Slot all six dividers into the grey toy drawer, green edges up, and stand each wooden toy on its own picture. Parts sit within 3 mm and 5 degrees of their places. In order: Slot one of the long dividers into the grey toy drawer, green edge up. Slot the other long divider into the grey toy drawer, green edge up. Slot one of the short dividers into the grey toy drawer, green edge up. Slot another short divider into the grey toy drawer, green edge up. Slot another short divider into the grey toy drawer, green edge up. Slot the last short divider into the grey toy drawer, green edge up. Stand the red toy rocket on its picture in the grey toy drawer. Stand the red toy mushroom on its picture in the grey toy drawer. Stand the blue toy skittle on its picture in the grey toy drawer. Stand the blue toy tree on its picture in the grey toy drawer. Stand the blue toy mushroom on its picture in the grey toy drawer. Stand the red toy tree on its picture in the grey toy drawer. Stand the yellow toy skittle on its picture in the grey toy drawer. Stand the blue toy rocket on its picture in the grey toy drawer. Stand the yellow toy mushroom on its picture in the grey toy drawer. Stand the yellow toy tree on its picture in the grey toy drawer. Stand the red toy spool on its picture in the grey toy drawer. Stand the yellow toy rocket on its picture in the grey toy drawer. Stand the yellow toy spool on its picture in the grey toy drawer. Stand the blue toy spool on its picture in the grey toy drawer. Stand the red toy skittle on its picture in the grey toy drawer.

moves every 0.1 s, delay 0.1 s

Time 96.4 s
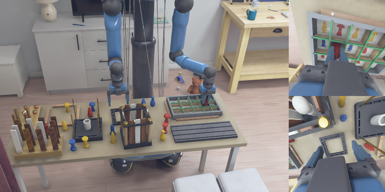C537 R468771593502600490401500486094e457744672 L604797634500600500401500486020e559744699

hold
hold
R497497506499500501500 L500500500500500500513
R491495512498500501500
R481495521498500500500
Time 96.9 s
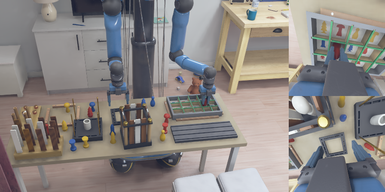C537 R467770595501599489401499486094e456744675 L604797634500600500401500486020e559744699

R471497528499500501500
R462499528500500502500
R456501523501500502500 L500497500
R453502517501501502500 L500491500
